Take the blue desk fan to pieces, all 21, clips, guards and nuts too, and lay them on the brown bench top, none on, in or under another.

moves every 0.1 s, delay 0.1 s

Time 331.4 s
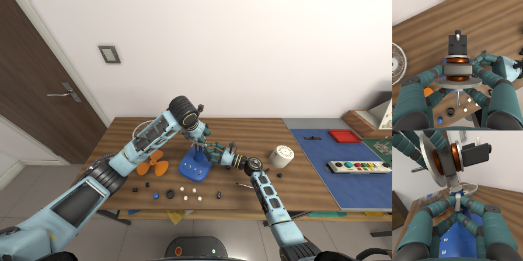C547 R512634340412505547547523585002t519492629i519510630m481504630r481495630e568620239 L500610342519591536588500453046t520531630i519469631m481484628r481517628e432594286 E500547

R501499497t500496500i500504500m500503500r500496500 Li497535486m497516493r497483493
R504499496t500491500i500510500m500512500r500487500 Li497535486m497516493r497483493
R510499493t500489500i500511500m500512500r500488500 Li497535486m497516493r497483493
R511498491489500505500t500493501i500506500r500490500 Li497535486m497516493r497483493
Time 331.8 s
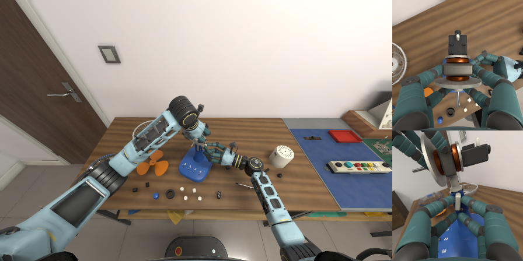C547 R513634340412505547547524585013t519486630i519515631m481510631r481490631e568620238 L500610342519591536588500453046t520531630i519469631m481484628r481517628e432594286 E500547

R507498491470500516500i500501500m500505500 Li497535486m497516493r497483493
R502497493452500526500m500503500r500497500 Li497535486m497516493r497483493
R498496494441500531500e505499503 Li498535486m497516493r497483493
R497495495437499533500 Li498535486m497516493r497483493
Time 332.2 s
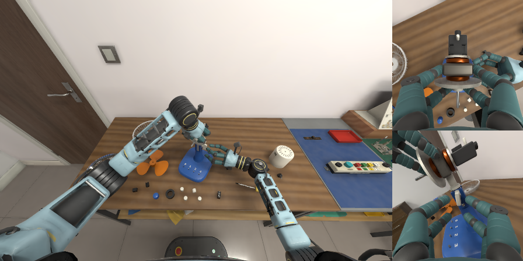C547 R516634338411505546543543579026t519479631i519521631m481519631r481481631e571620237 L500610342519591536588500453046t520531630i519469631m481484628r481517628e432594287 E500547

R497494496436499534500 Li498535486m498516493r497483493
R498493497436500534500 Li498535486m498516493r498483493
R499493499436500534500 Li498535486m498516493r498483493
R499493500436500533500 Li498535486m498516493r498483493
